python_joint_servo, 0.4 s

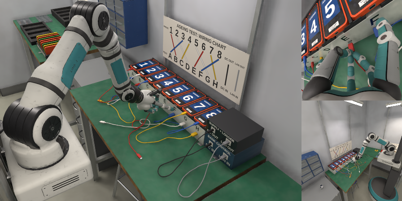R joints -34 51 109 -146 31 -10, 641 302 60, 74 14 -66, -66 -5 -75, 1, tips 0 -7 144, 89 -29 145, 7 6 145, -7 5 144, -89 -29 145. Torso joints 737. Base. Camera 34 -646 861, 43 71 -57, 85 -52 -1
arm.servo_j([-0.591, 0.897, 1.899, -2.542, 0.549, -0.181])
arm.gripper.move(0.001)
arm.move_thumb(0.000, -0.007, 0.144)
arm.move_index(0.089, -0.029, 0.145)
arm.move_middle(0.007, 0.006, 0.145)
arm.move_ring(-0.007, 0.005, 0.144)
arm.move_little(-0.089, -0.029, 0.145)
torso.move(0.737)
base.move(0.000, 0.000, 0.000)

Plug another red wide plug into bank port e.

arm.servo_j([-0.590, 0.913, 1.882, -2.542, 0.548, -0.181])
arm.gripper.move(0.000)
arm.move_thumb(0.000, -0.005, 0.143)
arm.move_middle(0.004, 0.005, 0.143)
arm.move_ring(-0.003, 0.004, 0.143)
arm.move_little(-0.090, -0.029, 0.145)
